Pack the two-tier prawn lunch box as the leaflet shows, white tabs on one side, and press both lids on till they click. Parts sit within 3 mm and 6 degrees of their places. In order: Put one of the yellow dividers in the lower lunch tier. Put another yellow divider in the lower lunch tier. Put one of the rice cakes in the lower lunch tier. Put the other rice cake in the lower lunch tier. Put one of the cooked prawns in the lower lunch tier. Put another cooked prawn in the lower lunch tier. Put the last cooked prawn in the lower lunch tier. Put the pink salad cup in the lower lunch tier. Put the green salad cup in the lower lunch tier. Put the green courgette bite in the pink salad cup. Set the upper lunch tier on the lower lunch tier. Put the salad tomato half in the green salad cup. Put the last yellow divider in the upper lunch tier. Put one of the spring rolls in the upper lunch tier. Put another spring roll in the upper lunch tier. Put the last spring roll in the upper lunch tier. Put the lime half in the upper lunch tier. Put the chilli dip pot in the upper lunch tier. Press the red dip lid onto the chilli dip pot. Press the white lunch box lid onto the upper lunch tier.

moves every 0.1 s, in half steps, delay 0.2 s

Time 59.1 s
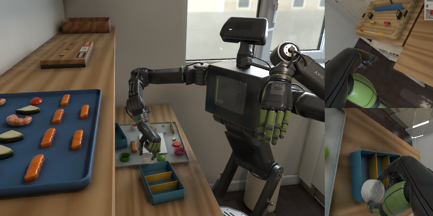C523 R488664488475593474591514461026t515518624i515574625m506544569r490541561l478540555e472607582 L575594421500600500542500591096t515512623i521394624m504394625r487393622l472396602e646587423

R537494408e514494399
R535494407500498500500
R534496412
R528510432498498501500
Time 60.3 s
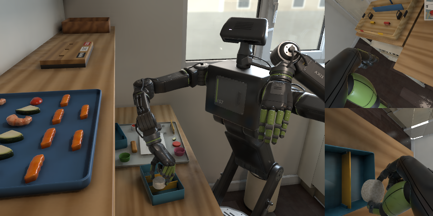C523 R500668456475593473592514464026t515518624i515574625m506544569r490541561l478540555e480610549 L575594421500600500542500591096t515512623i521394624m504394625r487393622l472396602e646587423

R499540503498498501500e505516497
R500532504
R502524503
R502516503
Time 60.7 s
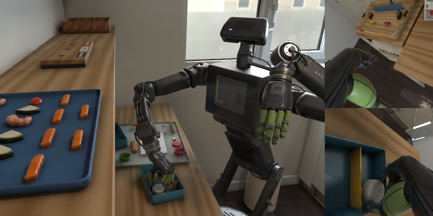C523 R500676456475593473592514465026t515518624i515574625m506544569r490541561l478540555e481614548 L575594421500600500542500591096t515512623i521394624m504394625r487393622l472396602e646587423

R499512503
hold
hold
hold
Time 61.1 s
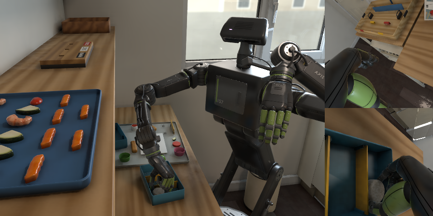C523 R500680456475593473592514465026t515518624i515574625m506544569r490541561l478540555e481616548 L575594421500600500542500591096t515512623i521394624m504394625r487393622l472396602e646587423

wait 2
Rt500504500i500497500
Rt500501500i500499500
Rt500499500i500501500
Rt500498500i500501500
hold
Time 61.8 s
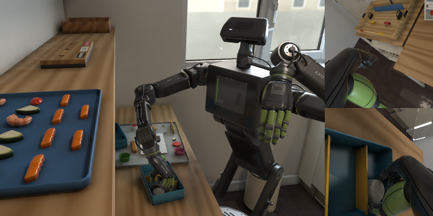C523 R500680456475593473592514465026t515518624i515575626m506544569r490541561l478540555e481617548 L575594421500600500542500591096t515512623i521394624m504394625r487393622l472396602e646587423

hold
hold
hold
R502470503
R500438504500502500500t500495500i500505500
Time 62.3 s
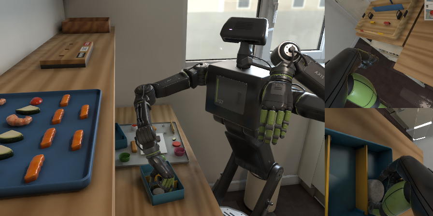C523 R500680456475593473592514465028t515517624i515576625m506544569r490541561l478540555e481617548 L575594421500600500542500591096t515512623i521394624m504394625r487393622l472396602e646587423

R495422508502506499500t500496500m500500503r500500502l500500502
R491426515502510499500m500500504e488458515
R479452530503520498500m500500504r500500502e484464527
R468484544504532495500m500500503r500500502l500500502e481476541
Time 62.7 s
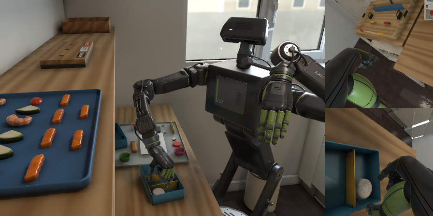C523 R499666458474593474591514461034t515513624i515580625m506544571r490541563l478540557e479609551 L575594421500600500542500591096t515512623i521394624m504394625r487393622l472396602e646587423

R464500549506536494500r500500502e482486547
R464496549504536495500r500500502e485490547
R464498549504536495500l501499501e487490544
R464498549504536495500r500499501
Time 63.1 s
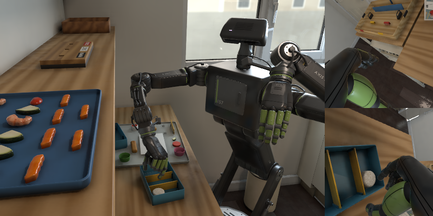C523 R491664468472595485579513440035t515513624i515580625m506544574r490541565l478540559e475605561 L575594421500600500542500591096t515512623i521394624m504394625r487393622l472396602e646588423

R463500550506536494500
R462498548506536494500
R464498549504536495500
R464498549503536493500
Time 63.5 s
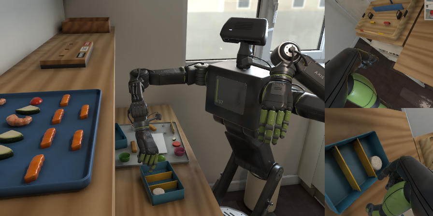C523 R484664477473596495562513423035t515513624i515580625m506544574r490540566l479539559e473603569 L575594421500600500542500591096t515512623i521394624m504394625r487393622l472396602e646588423

R462500548503536493500
R462500548503536493500
R463498550501536494500
R463498550501536494500e501490547
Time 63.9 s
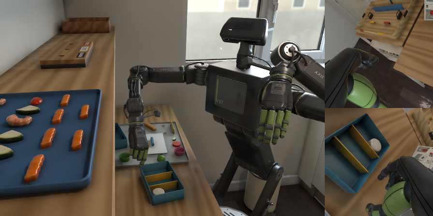C523 R476664487478597504539513409035t515513624i515580625m506544574r490540566l479539559e472602580 L575594421500600500542500591096t515512623i521394624m504394625r487393622l472396602e646588423

R463498550500536493500e503490543
R463498550500536493500
R463500550500536493500
R463498550500536493500
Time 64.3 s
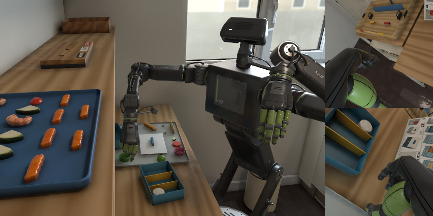C523 R467664499486598510510512401035t515513624i515580625m506544574r490540566l479539559e473600593 L575594421500600500542500591096t515512623i521394624m504394625r487393622l472396602e646587423

R463498550500536493500
R463498550498536494500
R463500550498536494500
R463500550498536494500
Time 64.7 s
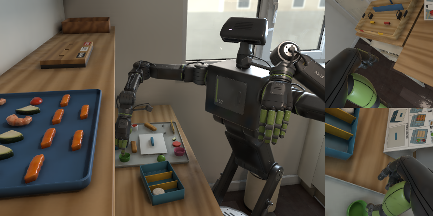C523 R459664510494599512483511402035t515513624i515580625m506544574r490540566l479539559e475601602 L575594421500600500542500591096t515512623i521394624m504394625r487393622l472396602e646587423

R463500550497536495500
R463498550497536495500
R463498550496536493500e510494531
R464498551496536493500
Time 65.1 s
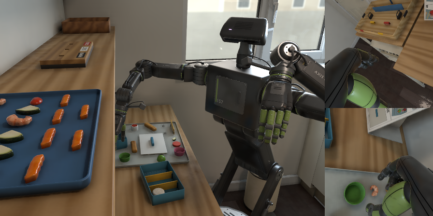C523 R451665521502599511457511410035t515513624i515580625m506544574r490540566l479539559e478601610 L575594422500600500542500591096t515512623i521394624m504394625r487393622l472396602e646587423

R464498551495536496500
R464498551495536496500
R463498550495536496500
R466500550495536496500
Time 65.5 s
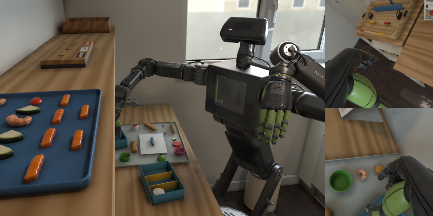C523 R442665531509599505435510425035t515513624i515580625m506544574r490540566l479539559e481601618 L575594422500600500542500591096t515512623i521394624m504394625r487393622l472396602e646587423

R466500550495536496500
R464498551495536496500
R464498551493536497500
R464498551494536499500
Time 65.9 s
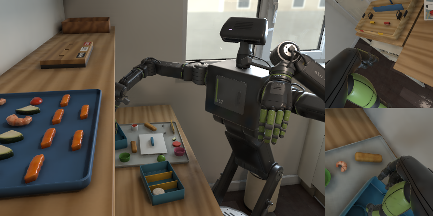C523 R435665541513599499419510443035t515513624i515580625m506544574r490540566l479539559e483601622 L575594422500600500542500591096t515512623i521394624m504394625r487393622l472396602e646587423

R466498550494536499500
R467498549494536499500
R467500552493536500500
R467500552493536500500
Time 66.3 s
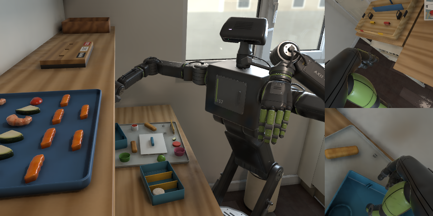C523 R426665553513599490405509470035t515513624i515580625m506544574r490540566l479539559e487602627 L575594422500600500542500591096t515512623i521394624m504394625r487393622l472396602e646587423

R466498550493536500500
R467498549493536500500
R467498549494536502500
R467498549494536502500
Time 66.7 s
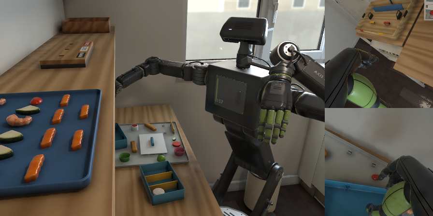C523 R418665563509598481400509497035t515513624i515580625m506544574r490540566l479539559e489602630 L575594422500600500542500591096t515512623i521394624m504394625r487393622l472396602e646587423

R467498552494536502500
R468498551494536502500
R467498549493536504500
R467498549493536504500
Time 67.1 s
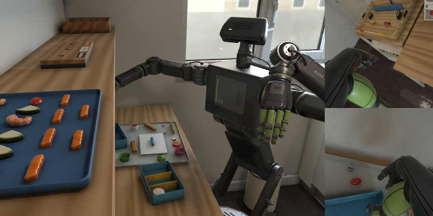C523 R410666574502597474403509524035t515513624i515580625m506544574r490540566l479539559e490602631 L575594422500600500542500591096t515512623i521394624m504394625r487393622l472396602e646587423

R469498548495538503500
R469498548496538505500e493496493
R468498546494536506500e490496492
R468498546494534506500e492498491
